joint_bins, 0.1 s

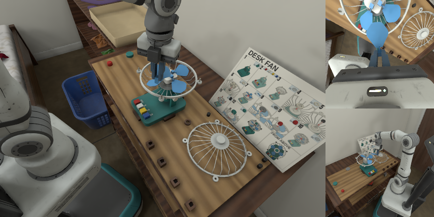R joints 28 2 113 0 67 -42, 407 -187 301, -3 1 -100, 24 -97 -2, 11. Torso joints 475. Base. Camera 54 -438 674, 53 34 -78, 57 -82 3

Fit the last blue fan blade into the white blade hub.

121 135 120 128 129 107 0 128 128 128 128
